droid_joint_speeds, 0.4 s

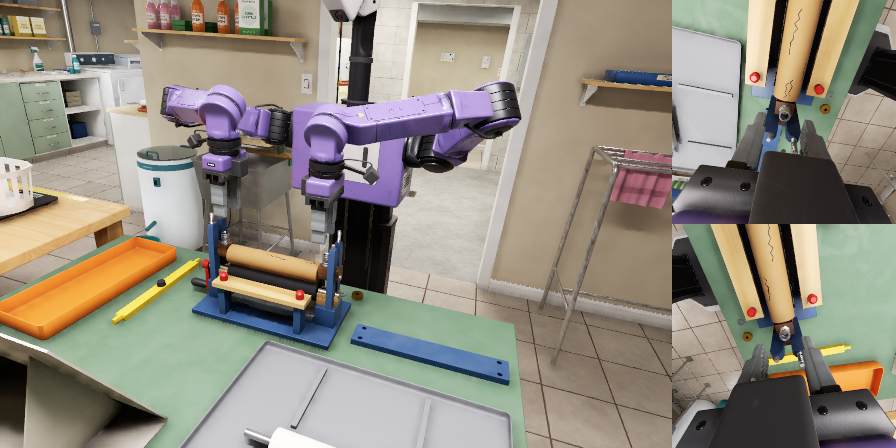R joints 108 39 86 99 -35 -118 8, 492 -132 244, 0 -1 -100, 100 3 0, 43. L joints 126 30 63 99 -31 -95 2, 481 94 229, 0 0 -100, -100 -6 0, 44. Torso joints 724. Base. Camera 1192 385 586, -86 -32 -40, -37 93 6

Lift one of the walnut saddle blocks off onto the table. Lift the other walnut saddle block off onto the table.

[-0.04, 0.01, 0.00, 0.02, -0.07, 0.04, -0.05, 0.54, 0.00, 0.00, 0.00, 0.00, 0.00, 0.00, 0.00, 0.54, 0.000, 0.000, 0.000, 0.000]
